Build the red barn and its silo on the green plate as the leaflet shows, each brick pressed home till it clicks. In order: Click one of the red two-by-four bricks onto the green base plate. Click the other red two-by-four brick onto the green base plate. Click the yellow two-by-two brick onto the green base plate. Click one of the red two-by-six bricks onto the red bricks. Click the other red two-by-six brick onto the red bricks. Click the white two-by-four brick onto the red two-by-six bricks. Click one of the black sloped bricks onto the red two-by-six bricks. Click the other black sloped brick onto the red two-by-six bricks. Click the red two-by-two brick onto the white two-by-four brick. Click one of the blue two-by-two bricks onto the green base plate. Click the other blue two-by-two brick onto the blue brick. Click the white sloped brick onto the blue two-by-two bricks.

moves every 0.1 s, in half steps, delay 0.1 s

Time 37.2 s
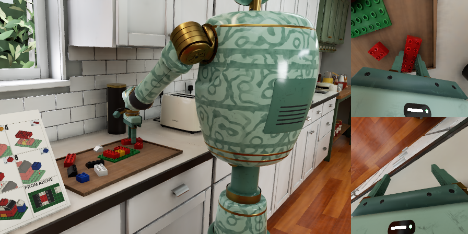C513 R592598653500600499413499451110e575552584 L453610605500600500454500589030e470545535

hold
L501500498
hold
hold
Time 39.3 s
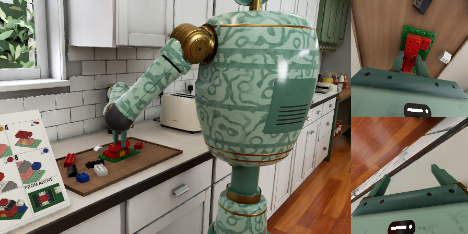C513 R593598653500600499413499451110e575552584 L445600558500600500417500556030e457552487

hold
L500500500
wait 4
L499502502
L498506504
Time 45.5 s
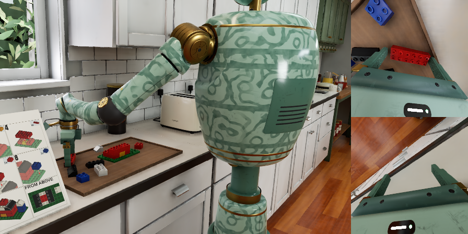C513 R592598653500600499413499451110e575552584 L401610538500600500483500599110e452547488

L501498498500500500460
L501498498500500500490
L500498500500500500490
L500500500500500500490
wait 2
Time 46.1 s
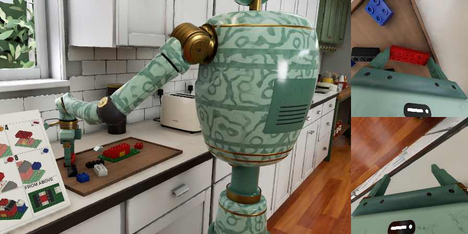C513 R592598653500600499413499451110e575552584 L401610538500600500483500599094e452547488

hold
hold
L502480501
L505458503500502500500
L523446513500512500500
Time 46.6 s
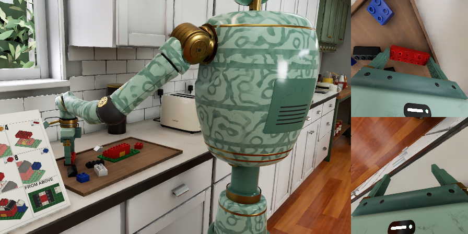C513 R592598653500600499413499451110e575552584 L401607538500600500483500599094e452547487

L545442526501526498500
L566452542501538498500e504506500
L584466553498546499500e510512511
L592480559498552499500e511514519
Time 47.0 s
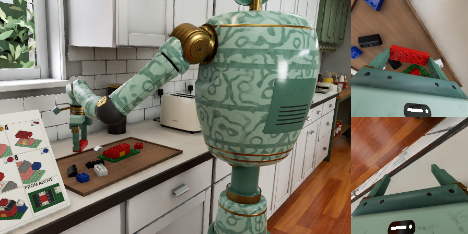C513 R592598653500600499413499451110e575552584 L412596545499600500505500600094e452547485

L594492559501552498500e512516526
L592498559501550498500e515518529
L583500554501548498500e515516534
L561504540501536498500e514514526
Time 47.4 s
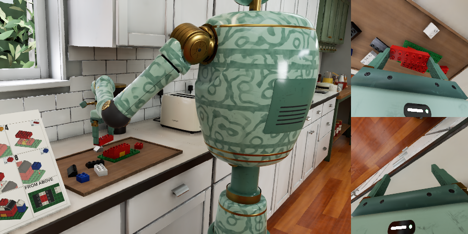C513 R592598653500600499413499451110e575552584 L432594558499600500543500590094e455550489

L537508524501520498500e512510517
L517506510500508500500e507506508
L504502502500502500500
hold
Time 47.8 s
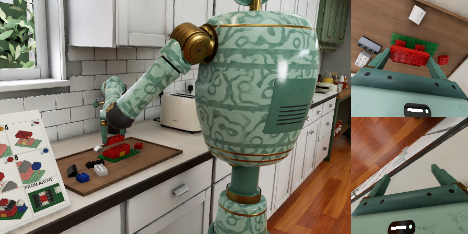C513 R592598653500600499413499451110e575552584 L439595563500600500555500583094e457552494

L501498498
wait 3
L500500500
hold
hold
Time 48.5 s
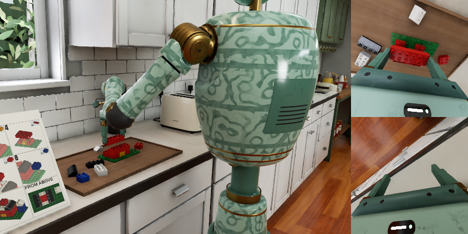C513 R592598653500600499413499451110e575552584 L439595563500600500555500583094e457552494

L497502501
L494508504
L496518505
L499524502
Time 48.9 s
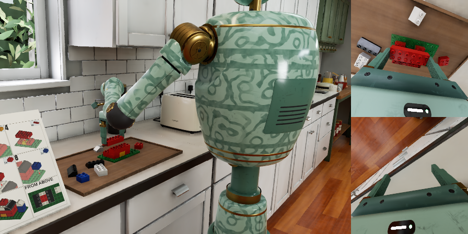C513 R592598653500600499413499451110e575552584 L438597563500600500555500583094e457553494

L504520497
L504516495
L504512497
L503508499
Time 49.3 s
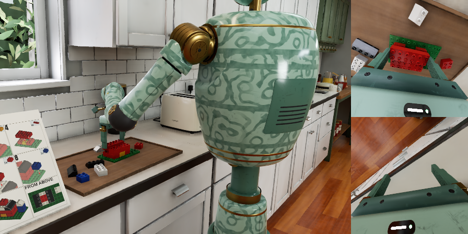C513 R592598653500600499413499451110e575552584 L438601563500600500555500583094e459554494

L503506499
L501508498
L500510500
L500516500
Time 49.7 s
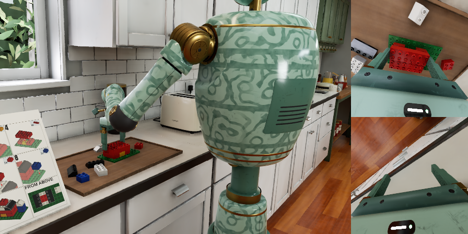C513 R593598653500600499413499451110e575552584 L439603563500600500555500583094e460555494

L500524500
L500530500
L500528500
L501524498
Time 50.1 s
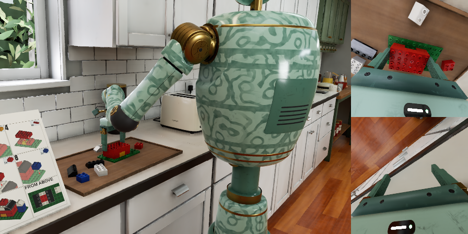C513 R593598652499600500413499451110e575552584 L439603563500600500555500583094e460555494

L501514498
L501506498
L501504498
hold
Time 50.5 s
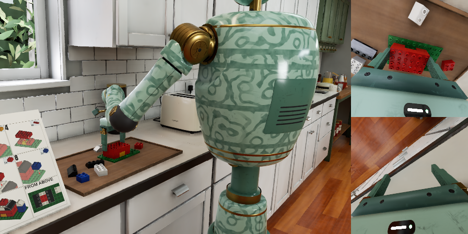C513 R593598653500600499413499451110e575552584 L439603563499600500555500583094e460555494

hold
L500502500500500500513
hold
hold
hold
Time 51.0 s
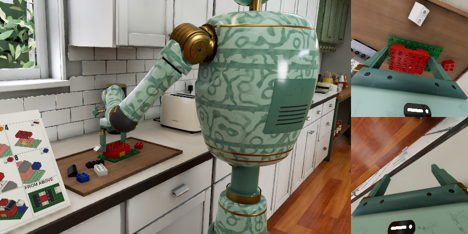C513 R592598653500600499413499451110e575552584 L438604563499600500555500583107e460555494

hold
L501500498
Le505504503
hold
hold
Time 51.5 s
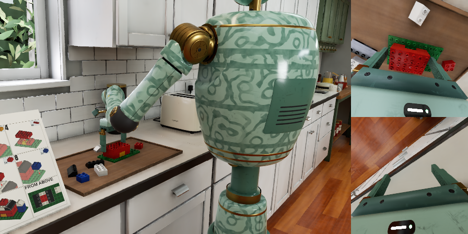C513 R592598653500600499413499451110e575552584 L439604563500600500555500583107e460555494

L500480500
L501458498
L501444489498494499500
L498442475498484499492
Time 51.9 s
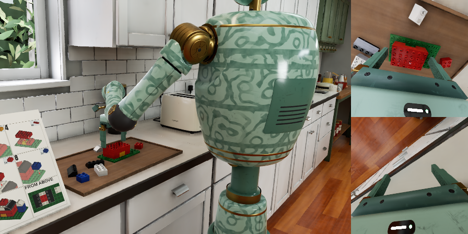C513 R592598653500600499413499451110e575552584 L439598562499600500555500584107e459554493

L496458447501464498500
L494480418501446498492e487480419
L494494404499440497500e497480408
L495498403499436497494e500474405
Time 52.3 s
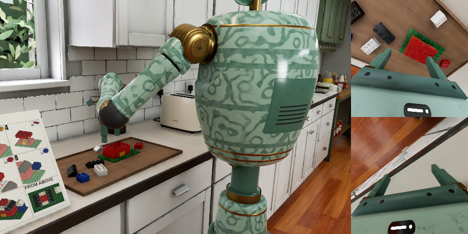C513 R592598653500600499413499451110e575552584 L437590549499600501526499596092e454549482

L496500401498434499500e506470403
L495502403498436499494e515470407
L494506404499438497500e527476415
L494512413498444499500e536486428
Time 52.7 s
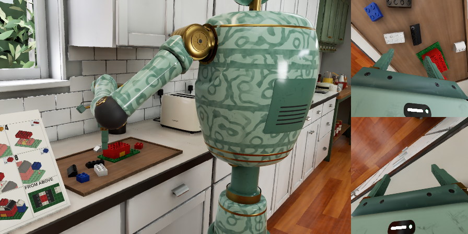C513 R592598653500600499413499451110e575552584 L436590528499600501478499598080e456543461

L496532438498460499500e538506456
L496548465498476499500e536524484
L498546486
L500534496499498502497
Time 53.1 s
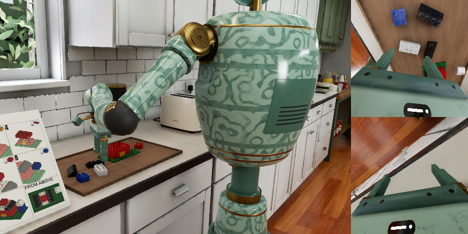C513 R593598653500600499413499451110e575552584 L435598516500600500453500588080e464544450

L501518498500500500497
L503506499
hold
hold
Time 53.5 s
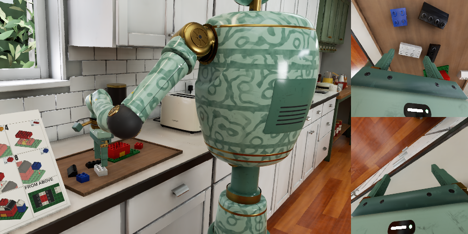C513 R592598653500600499413499451110e575552584 L435602516500600500453500588077e467547451

hold
L498516499
L498534499
L500538500
L500532500
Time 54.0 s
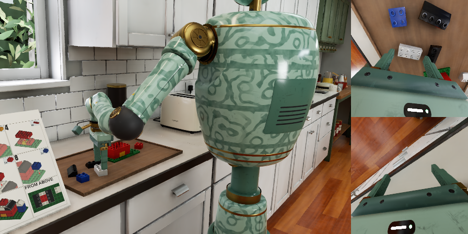C513 R592598653500600499413499451110e575552584 L435605516500600500453500588077e468549452

L501518498e514514507
L501506498e510508502
hold
L500498500499500502460
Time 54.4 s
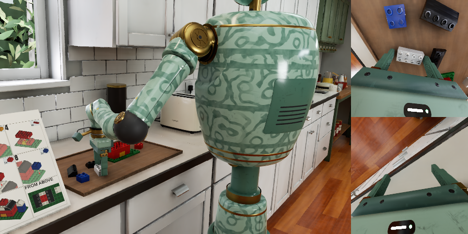C513 R592598653500600499413499451110e575552584 L435610516500600500453500588077e471551453

L500498500499500502460
L500500500500498500460
L500500500500498500490
L500500500500500500490
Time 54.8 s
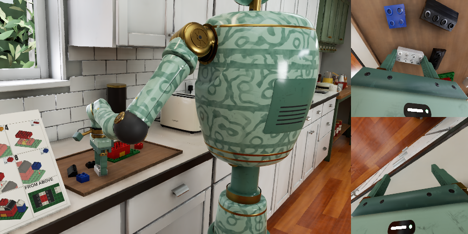C513 R592598653500600499413499451110e575552584 L435610516500600500452500588062e471551453

L500500500500500500490
hold
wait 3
L501480498
L503460504
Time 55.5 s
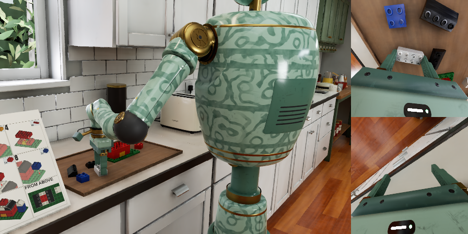C513 R592598653500600499413499451110e575552584 L435610516500600500452500588062e470551453

L506448525500492500500
L507444550501484498500
L511452576499476497500e452494555
L514466593499472497500e455504576
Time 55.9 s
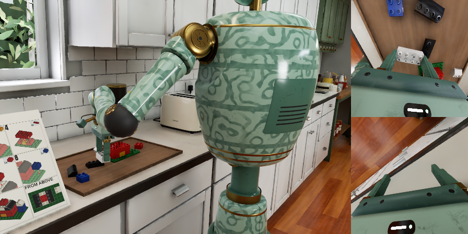C513 R593598653500600499413499451110e575552584 L436598524499600500445500583062e464547455

L514478602500468500500e465512589
L515488604502466501500e479518596
L516494603502468501500e492520598
L515498595502470501500e500516593
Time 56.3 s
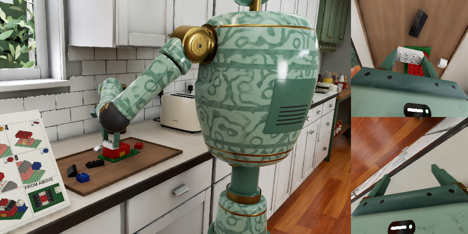C513 R592598653500600499413499451110e575552584 L440594546500600499426500567062e456549474

L511504571502478501500e507514570
L507508545502486501500
L505506522
hold
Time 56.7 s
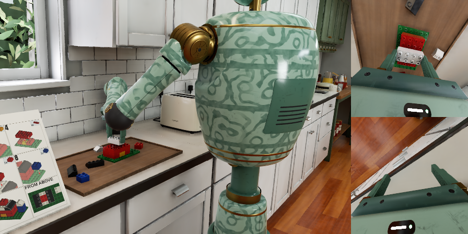C513 R592598653500600499413499451110e575552584 L442595560500600500417500556062e457552490

hold
hold
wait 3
L500504500
L500508500
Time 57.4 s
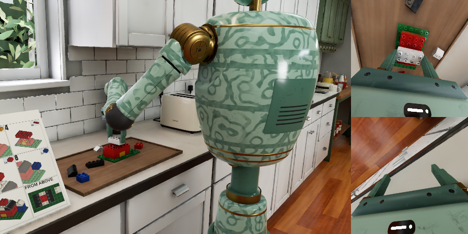C513 R592598653500600499413499451110e575552584 L442596560499600500417500556062e457553491

L502508501
L502506501
L500506500
L500506500
